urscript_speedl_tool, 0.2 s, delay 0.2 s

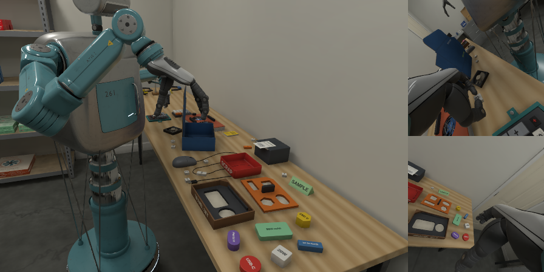R -52 196 636, 3 100 0, 99 -3 -13, 96, tips 15 -12 123, 21 106 124, 4 106 125. L -222 455 1578, 2 100 -3, -39 4 92, 6, tips 17 -31 107, 18 -60 108, 7 -45 62. Base. Camera 1358, 1 38 93, 100 -3 0

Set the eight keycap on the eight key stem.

speedl(in_tool([0.000, 0.000, 0.000, 0.00, 0.00, 0.00]), a=5) # right
rq_move(0) # right
set_thumb([0.000, 0.000, 0.000]) # right
set_index([0.000, 0.000, 0.000]) # right
set_middle([0.000, 0.000, 0.000]) # right
speedl(in_tool([0.015, 0.190, 0.105, 0.02, 0.04, 0.03]), a=5) # left
rq_move(255) # left
set_thumb([0.000, 0.000, 0.000]) # left
set_index([0.000, 0.000, 0.000]) # left
set_middle([0.000, 0.000, 0.000]) # left
set_base([0.000, 0.000, 0.00])
